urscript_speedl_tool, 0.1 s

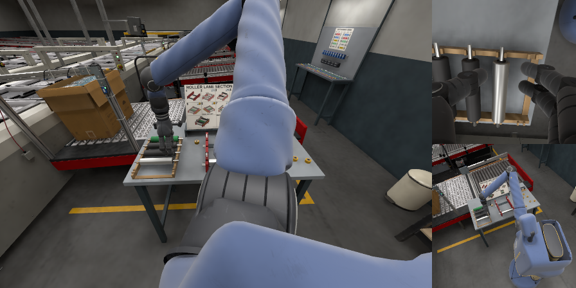R -242 519 653, 1 100 1, 5 1 -100, 47, tips 0 -36 176, 15 33 178, -15 34 178. Base. Head -74 37. Camera 652, 0 60 80, 100 0 0

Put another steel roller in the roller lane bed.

speedl(in_tool([-0.178, -0.023, 0.013, 0.00, 0.00, 0.00]), a=5)
rq_move(176)
set_thumb([0.000, 0.000, 0.000])
set_index([0.000, 0.000, 0.000])
set_middle([0.000, 0.000, 0.000])
set_base([0.000, 0.000, 0.00])
set_head([0.00, 0.00])
